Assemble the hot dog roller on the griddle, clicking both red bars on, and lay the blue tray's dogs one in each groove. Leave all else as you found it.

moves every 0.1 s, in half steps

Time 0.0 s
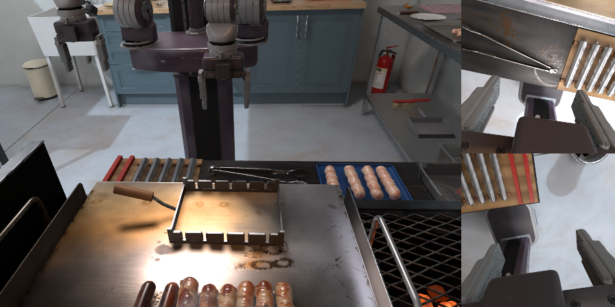C533 R396572480500600500400500504094e415468528 L493588443500600500400500505094e505483492

R502498502 L500498502
R502494502 L500494502
R500482502e500484500 L502482502e500484500
R500466504e500466500 L502466502e500466500
R502452504e500456502 L500452502e500456502
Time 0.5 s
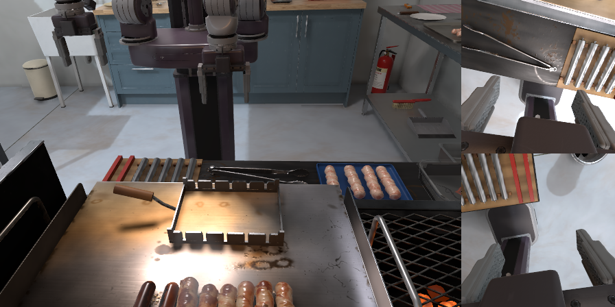C533 R396567480500600500400500504094e415465528 L493583442500600500400500505094e505480493

R502446502e502456506 L500446502e500454504
R500452502e502458502 L502450502e500456502
R500456502e500458500 L502456502e500458500
R502458502e500458500 L500458502e500458500
R502458502e500458500 L500458502e500458500
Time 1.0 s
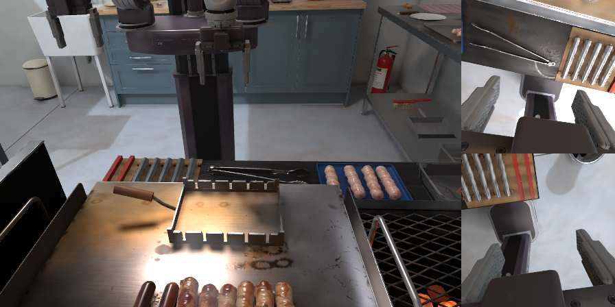C533 R396555480500600500400500504094e415453529 L493570442500600500400500505094e505468493

R500460502e500458498 L502460502e500460500
R500460502e498460498 L502460502e500460498
R502468502e498462494 L500468502e498464496
R502482502e496474492 L500482504e498478494
hold
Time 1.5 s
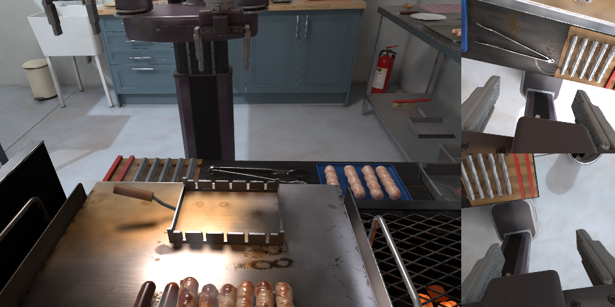C533 R396548480500600500400500504094e415444527 L493563443500600500400500505094e504459492

hold
L502498502
hold
hold
B503504500
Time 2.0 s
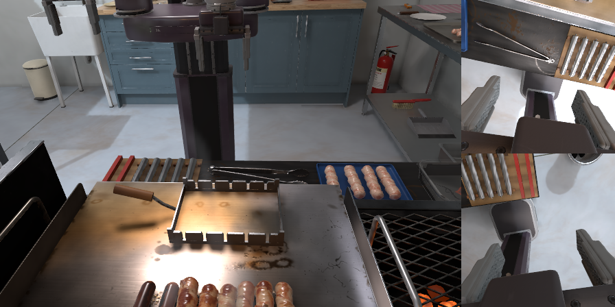C533 R396548480500600500400500504094e415444528 L493563443500600500400500505094e505459493

B510511498
B519521497
B527530496
B533537495
B538543494
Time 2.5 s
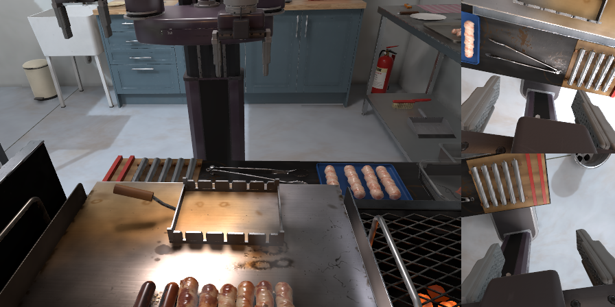C533 R409548468500600500400500506094e426443517 L506563429500600500400500506094e516459481

B542547494
B543548494
B543547494
B540545494
B536541494
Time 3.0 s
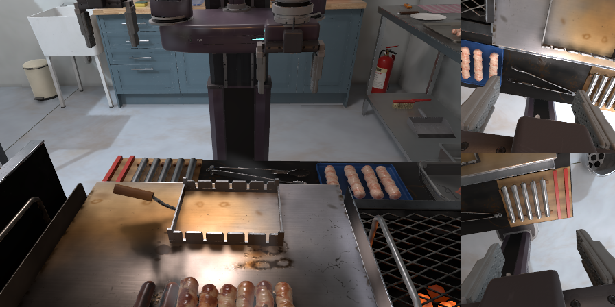C533 R431548445500600500400500508094e449444494 L527563404500600500400500508094e538459456

B531534495
B524527497
B516518498
B507508499
L494496506
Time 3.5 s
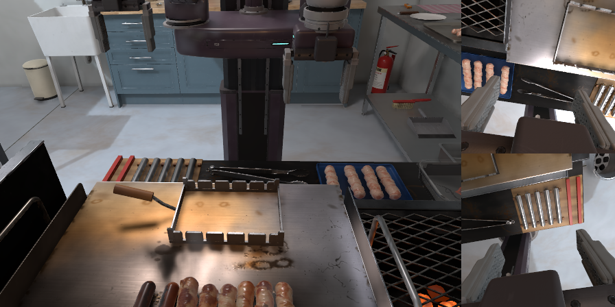C533 R441548435499600500400499509094e461443483 L536563394500600500400500509094e549458444

hold
hold
hold
hold
hold
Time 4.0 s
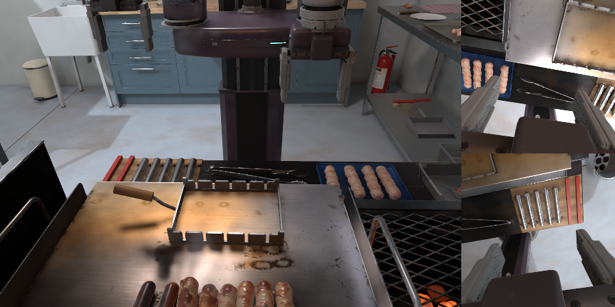C533 R440548436500600500400500509094e460444483 L535563394500600500400500509094e548459444

hold
hold
hold
R504516504500500500496 L514508512
R510538504500500500489 L532522520
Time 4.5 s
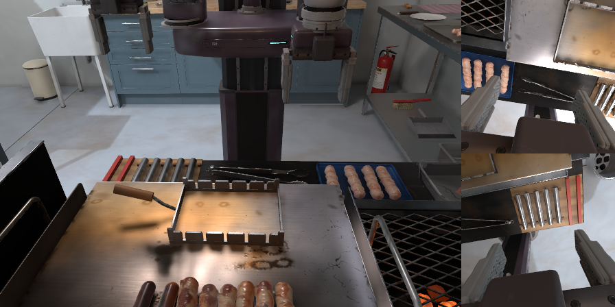C533 R440550436500600500400500509083e460444482 L537564396500600500400500509094e549459444

R516564508 L549536535
R520580510500500500491 L563544545
R522592512 L571550551
R524596514498500500492 L573552553
R524598514 L573552555
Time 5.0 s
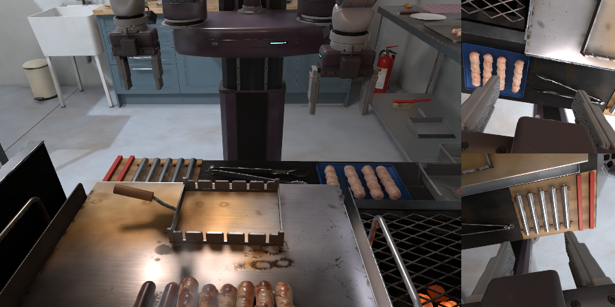C533 R445574439500600500400500509066e456451467 L554577407499600500400499509094e556460443

R522598514498500500491 L575552555
R520598518 L575554553
R520596524500500502491 L573554553
R517590532 L569554553
R515586540498500500492 L565554553
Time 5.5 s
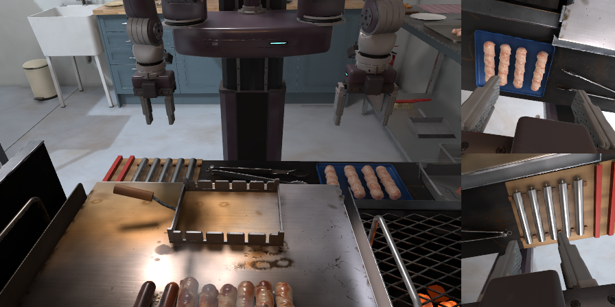C533 R450600444500600501400500509040e451471446 L573592421500600500400500509094e569467439

R513582548 L559558555
R511582556498500500490 L555564557
R509574558 L545572559500498500500
R507566558 L535576559
R505548548 L525576556
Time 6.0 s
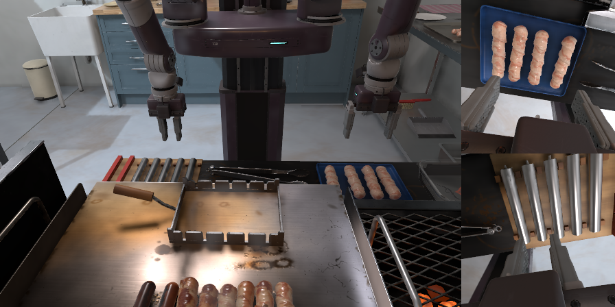C533 R453620458500600500400500509030e446495438 L586611436499600500400499508094e585482436

R501530534 L517572552e548578487
R500514520 L509558542
R500504508 L504538528
L500518514
L500506506
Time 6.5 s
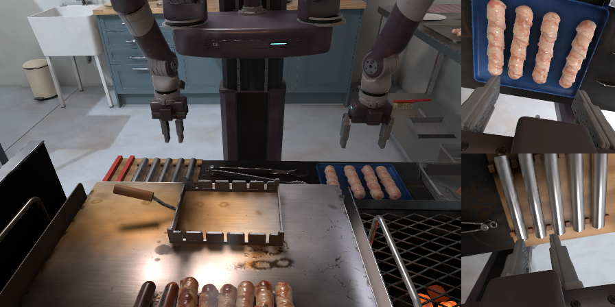C533 R453623461500600500400500509030e444501438 L588623444500600500400500508094e594497434

hold
hold
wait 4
R498498502 L500496502
hold
Re523478554
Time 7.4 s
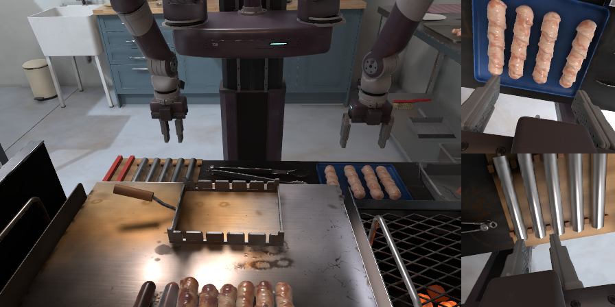C533 R453623461500600500400500509030e444501438 L588623444500600500400500508094e594497434

hold
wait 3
R508510502
R516524502
R526540502 L500500502
R532552501500500500500
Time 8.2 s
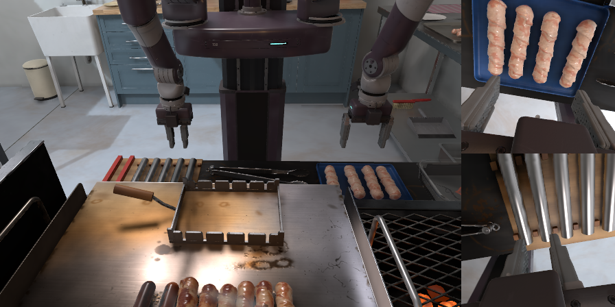C533 R457630461500600500400500509030e449507436 L588623444500600500400500508094e594497434

R534554499
R530548500
R522536502
R514522502
R506510500
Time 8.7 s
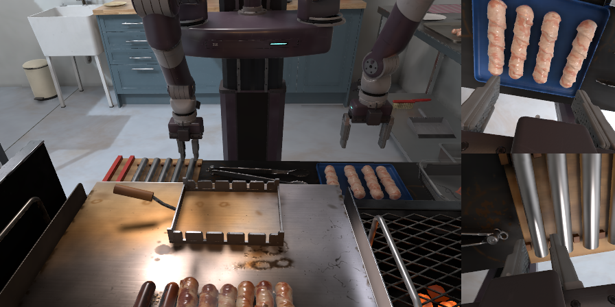C533 R464640461500600500400500509030e461519433 L588623444500600500400500508094e594497434

L498498502
hold
hold
R498512500
R498526498
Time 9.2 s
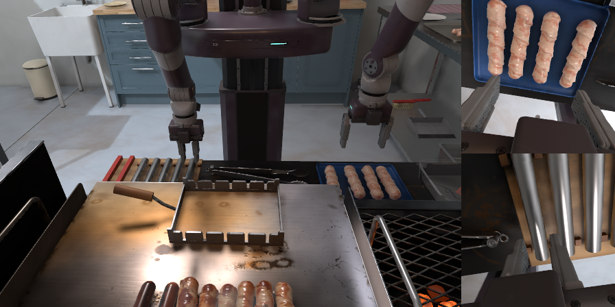C533 R464642461500600500400500509030e461521433 L588623444500600500400500508094e594497434

R500536498
R500538500
R498532500500500500500
R498522502
R500510502
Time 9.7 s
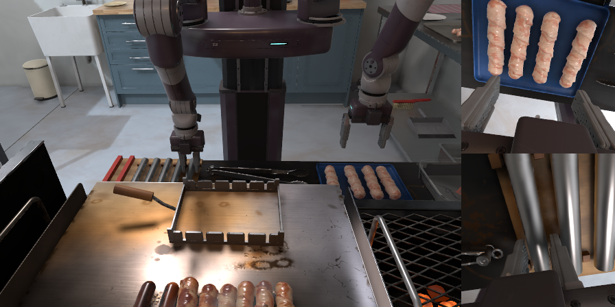C533 R464650460500600500400500509030e461529433 L588623444500600500400500508094e594497434

R500502502
hold
hold
R500500502500500500470
hold
hold
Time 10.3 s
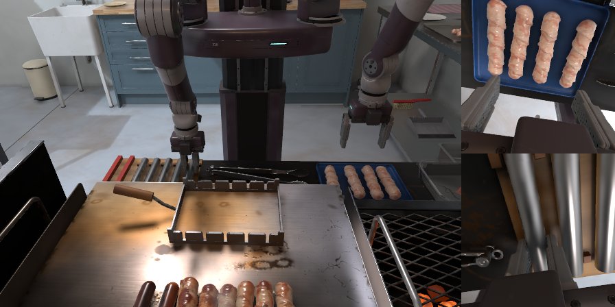C533 R464651460500600500400500509023e462530433 L588623444500600500400500508094e594497434

hold
R498488502
R498470502
R500446502
R500422502
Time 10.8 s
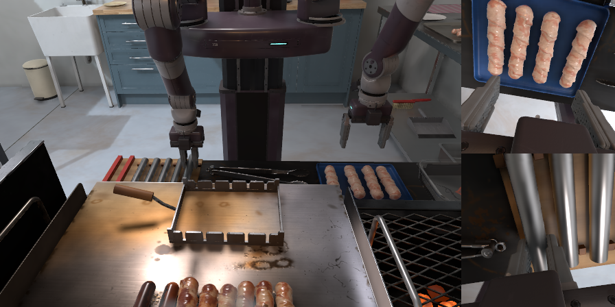C533 R464644460500600500400500509023e462524433 L588623444500600500400500508094e594497434

R500406496
R500398490
R502398478
R505402464
R507416446
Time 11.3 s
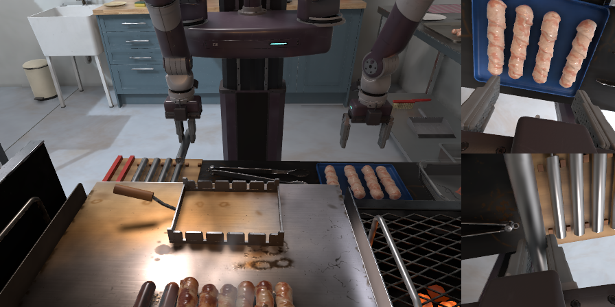C533 R464618455500600500400500509023e463495436 L588623444500600500400500508094e594497434

R511434426
R513454408
R514476398
R514492394
R514500394
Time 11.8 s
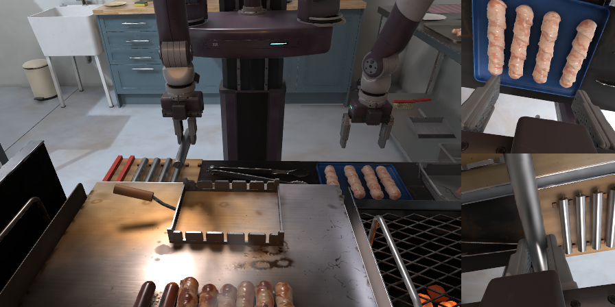C533 R468608432500600501400500509023e468482437 L588623444500600500400500508094e594497434

R514502394
R514504394
R514506400
R513508406
R511506422
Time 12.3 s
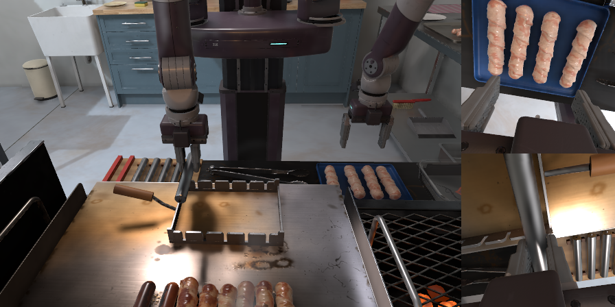C533 R472610404500600501400499509023e470488430 L588623444500600500400500508094e594497434

R507504446
R502502472
R500500492
hold
hold
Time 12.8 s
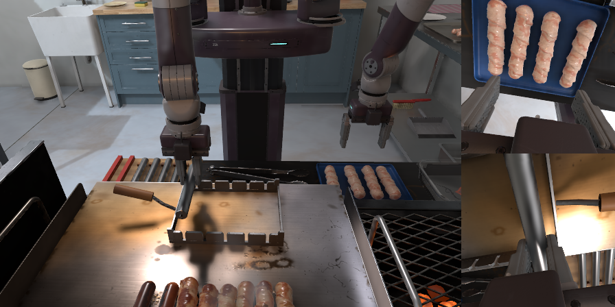C533 R473611396500600500400500509023e471492427 L588623444500600500400500508094e594497434

hold
R498512500
R498524500
R498528502
R498524502
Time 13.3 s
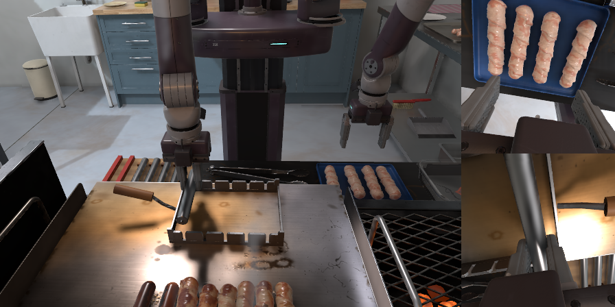C533 R472615396500600501400500509023e471495426 L588623444500600500400500508094e594497434

R498524502
R500524502
R500526502
R500528502
R498528502
